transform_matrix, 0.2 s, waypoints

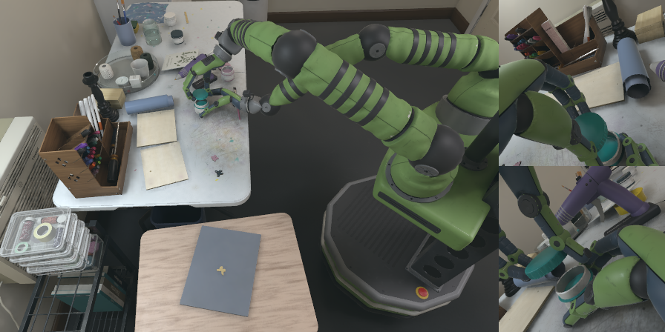R 773 374 756, 45 83 -33, 89 -45 10, 45, tips 15 21 149, 24 79 146, 6 82 146. L 778 365 822, 6 22 -97, -25 -94 -23, 55, tips 15 -3 146, 23 -73 144, 6 -73 144. Camera 45 892 1569, 42 -44 -80, -73 -68 -1
right matrix: 0.064 0.889 0.454 0.773 0.338 -0.447 0.828 0.374 0.939 0.101 -0.329 0.756; gripper: 0.045; thumb: 0.015 0.021 0.149; index: 0.024 0.079 0.146; middle: 0.006 0.082 0.146
left matrix: 0.966 -0.249 0.064 0.778 -0.257 -0.941 0.219 0.365 0.005 -0.228 -0.974 0.822; gripper: 0.055; thumb: 0.015 -0.003 0.146; index: 0.023 -0.073 0.144; middle: 0.006 -0.073 0.144

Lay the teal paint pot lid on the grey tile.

right matrix: 0.064 0.891 0.449 0.773 0.331 -0.443 0.833 0.374 0.942 0.095 -0.323 0.754; gripper: 0.051; thumb: 0.015 0.017 0.149; index: 0.023 0.082 0.146; middle: 0.006 0.085 0.146
left matrix: 0.966 -0.251 0.056 0.704 -0.258 -0.941 0.218 0.415 -0.002 -0.225 -0.974 0.832; gripper: 0.041; thumb: 0.016 -0.017 0.148; index: 0.022 -0.061 0.141; middle: 0.006 -0.066 0.142
